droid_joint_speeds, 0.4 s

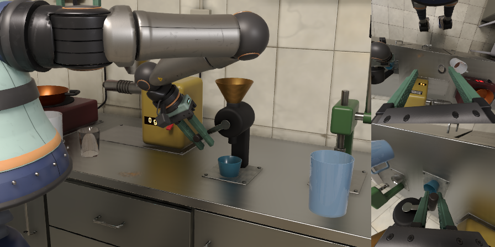R joints 91 59 -116 121 -136 90 -101, 431 -364 103, 36 -51 -78, 23 86 -46, 19. L joints 124 -1 -96 68 124 -97 70, 409 -53 373, 0 0 -100, 0 100 0, 80. Torso joints 329. Camera -642 -562 459, 94 22 -27, 23 -97 0

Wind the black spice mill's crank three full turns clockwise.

[0.35, 0.24, 0.22, 0.17, 0.33, 0.22, -0.36, 0.99, 0.00, -0.02, 0.00, -0.03, 0.00, -0.01, -0.01, 0.00, 0.000]
